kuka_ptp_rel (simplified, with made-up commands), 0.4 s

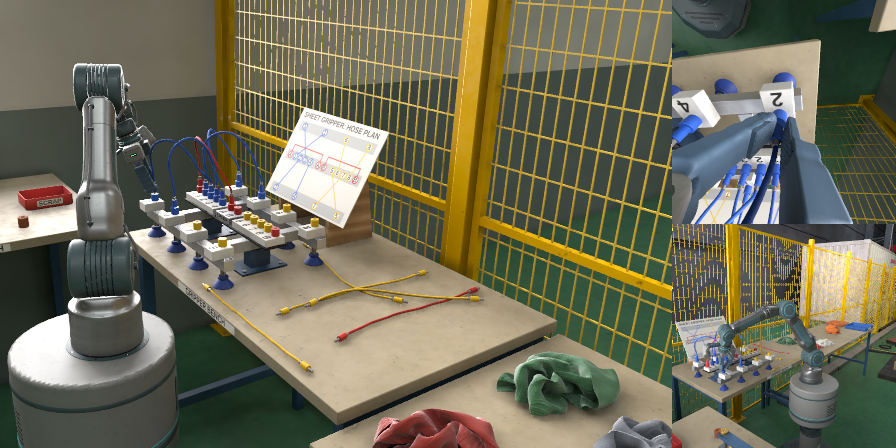R joints -76 28 85 -22 66 98, 261 559 999, 34 -5 -94, 23 97 3, 12. Torso joints 83. Base. Camera -146 -1365 1599, 44 83 -34, 89 -46 4

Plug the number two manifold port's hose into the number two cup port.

PTP_REL {A1 0.04, A2 0.87, A3 0.73, A4 -0.27, A5 -1.43, A6 0.59}
GRIP(0.0)
